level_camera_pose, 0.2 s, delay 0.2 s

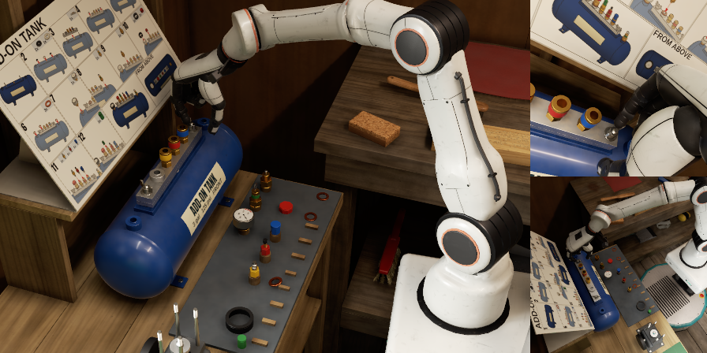R -140 1019 1458, 1 100 0, -84 1 54, 30, tips 21 31 176, 22 102 178, 9 62 106, -14 57 93, -31 55 84. Base. Camera 1263, 0 63 78, 100 -1 0
R465755615501600500416501554030t500500500i500500500m500500500r500500500l500500500 B500500500

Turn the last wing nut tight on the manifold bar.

R468755616501600500416500555032t500501501i498504500m500500499
